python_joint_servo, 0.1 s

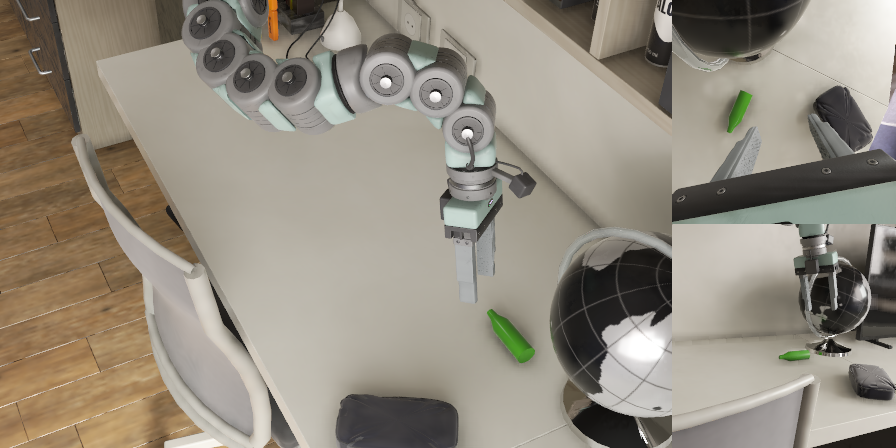R joints 9 7 31 24 52 -35 16, 552 -317 194, 12 -23 -97, -39 -91 17, 65. Torso joints 498. Base. Camera 415 -1364 1228, -5 74 -67, 100 6 0
arm.servo_j([0.150, 0.121, 0.549, 0.426, 0.909, -0.619, 0.285])
arm.gripper.move(0.065)
torso.move(0.498)
base.move(0.000, 0.000, 0.000)

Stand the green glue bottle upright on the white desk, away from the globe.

arm.servo_j([0.097, 0.084, 0.502, 0.451, 0.738, -0.600, 0.541])
arm.gripper.move(0.062)
torso.move(0.501)
